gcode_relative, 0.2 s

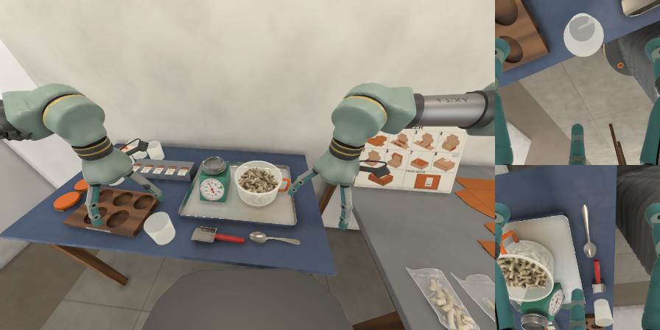R 396 -201 1013, 0 0 -100, -71 70 0, 142, tips 0 -82 147, 71 41 147, -71 41 147. L 397 319 1011, 0 0 -100, 0 -100 0, 142, tips 0 82 147, 71 -41 147, -71 -41 147. Base. Head 0 40. Camera 112 2 1368, 76 0 -65, 0 -100 0

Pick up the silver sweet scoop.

T1 G91 G1 X0.0 Y-0.2 Z0.0
T2 G91 G1 X-0.5 Y0.4 Z0.1
M100 (base) 23.4 51.5 2.5
